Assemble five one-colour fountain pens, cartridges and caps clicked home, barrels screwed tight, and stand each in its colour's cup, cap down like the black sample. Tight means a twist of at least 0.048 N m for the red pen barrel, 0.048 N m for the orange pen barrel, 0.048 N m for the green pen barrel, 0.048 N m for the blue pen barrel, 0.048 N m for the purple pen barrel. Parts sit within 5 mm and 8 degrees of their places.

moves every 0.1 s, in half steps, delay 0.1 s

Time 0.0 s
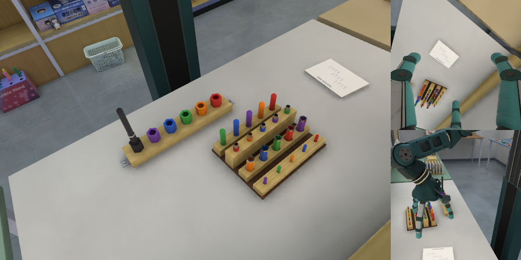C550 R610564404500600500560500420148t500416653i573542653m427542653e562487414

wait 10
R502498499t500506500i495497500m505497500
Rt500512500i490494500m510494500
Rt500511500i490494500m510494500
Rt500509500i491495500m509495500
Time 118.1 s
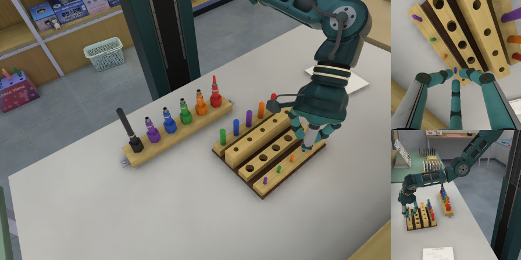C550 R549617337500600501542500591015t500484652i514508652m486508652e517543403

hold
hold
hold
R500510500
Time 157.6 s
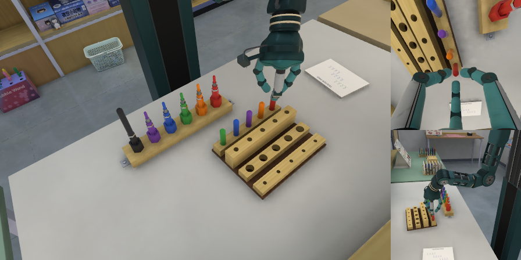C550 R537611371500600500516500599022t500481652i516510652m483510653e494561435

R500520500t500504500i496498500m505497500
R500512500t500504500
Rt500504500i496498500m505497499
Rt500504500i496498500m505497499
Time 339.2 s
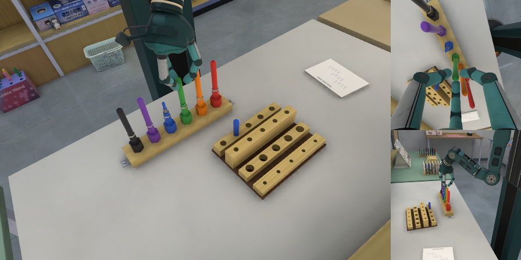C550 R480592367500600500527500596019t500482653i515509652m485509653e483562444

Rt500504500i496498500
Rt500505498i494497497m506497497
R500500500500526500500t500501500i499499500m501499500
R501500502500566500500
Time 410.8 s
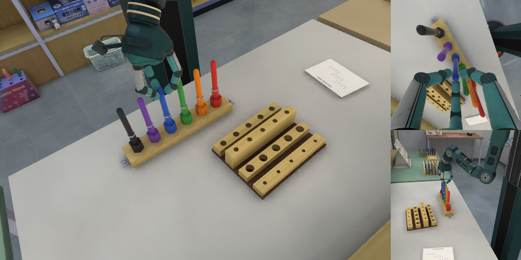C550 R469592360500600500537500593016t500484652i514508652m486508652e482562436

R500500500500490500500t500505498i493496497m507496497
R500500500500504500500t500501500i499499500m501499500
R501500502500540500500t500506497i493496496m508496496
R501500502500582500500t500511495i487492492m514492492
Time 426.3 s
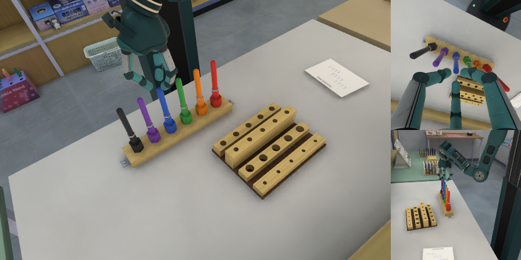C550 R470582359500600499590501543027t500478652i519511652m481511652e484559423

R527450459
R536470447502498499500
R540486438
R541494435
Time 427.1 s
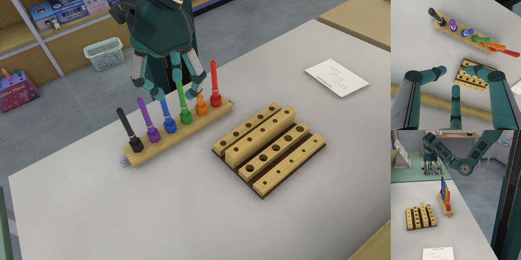C550 R483574339500600500589500545045t500469652i527516653m473516653e490551403

hold
hold
hold
hold
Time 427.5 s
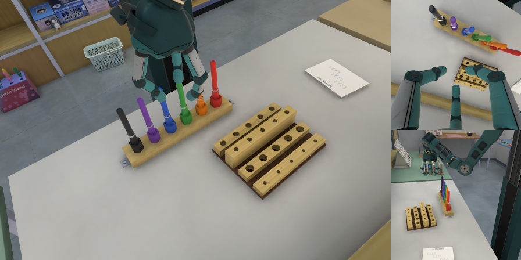C550 R483574339500600500589500545045t500469652i527516653m473516653e490551403

hold
hold
hold
hold
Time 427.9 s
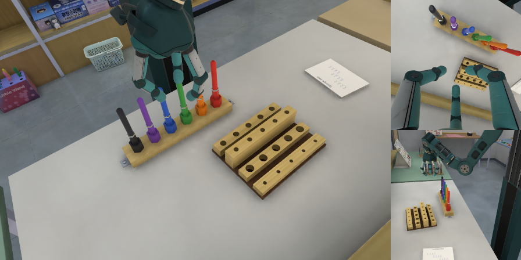C550 R483574339500600500589500545045t500469652i527516653m473516653e490551403

hold
hold
hold
hold
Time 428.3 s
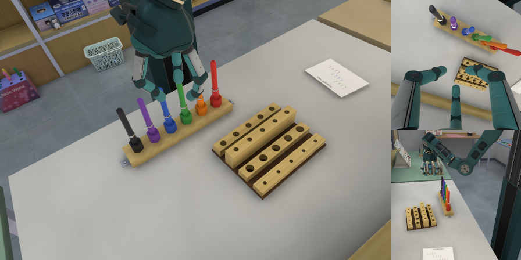C550 R483574339500600500589500545045t500469652i527516653m473516653e490551403

done
